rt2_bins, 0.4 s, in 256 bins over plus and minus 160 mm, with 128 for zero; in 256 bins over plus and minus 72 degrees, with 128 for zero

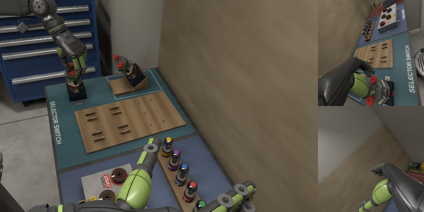R 447 -292 437, 82 55 -14, 57 -82 6, 96, tips 15 -12 123, 21 106 124, 4 106 125, -13 107 122, -28 104 102. L 363 359 129, 0 1 -100, -59 81 1, 29, tips 15 -25 124, 24 -69 126, 6 -68 125, -9 -40 65, -21 -39 59. Base. Camera 328 -418 684, 32 65 -69, 92 -37 9

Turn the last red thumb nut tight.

0 128 128 128 128 128 128 0 128 128 128 128 128 128 128 128 128 128 128 128 128 128 128 127 127 129 128 128 198 178 128 128 128 128 128 128 128 128 128 127 127 130 128 128 128 128 128 128
